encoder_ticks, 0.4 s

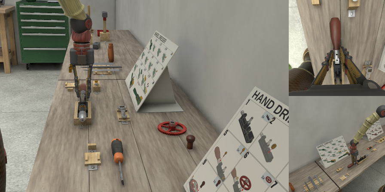R joints -25 21 34 91 0 34 136, 537 235 832, 0 -1 -100, 94 -35 0, 24. Torso joints 196. Base. Camera 132 -909 1255, 49 80 -34, 86 -51 4
1765,2285,2435,3081,2043,2438,3594,24,196,0,0,2048

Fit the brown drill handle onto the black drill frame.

1767,2282,2437,3086,2044,2435,3591,0,196,0,0,2048
